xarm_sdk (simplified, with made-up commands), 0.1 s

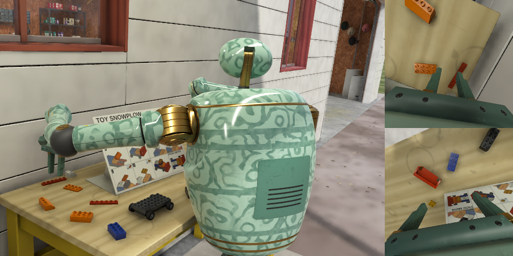R 500 -37 170, 0 0 -100, -44 90 -1, 110. L 516 524 60, -6 7 -100, 80 61 0, 36. Base. Camera -834 647 590, 87 -43 -25, -43 -90 8
right.set_servo_cartesian([499.6, -37.3, 170.0, -179.6, 0.1, -154.0])
right.set_gripper_position(850)
left.set_servo_cartesian([516.4, 523.9, 60.4, -179.8, -5.2, 127.3])
left.set_gripper_position(275)
base.move(0.0, 0.0, 0.0)

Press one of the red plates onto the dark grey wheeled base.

right.set_servo_cartesian([499.6, -37.4, 169.9, -179.6, 0.1, -154.0])
left.set_servo_cartesian([537.6, 535.7, 50.7, -180.3, -1.1, 114.3])
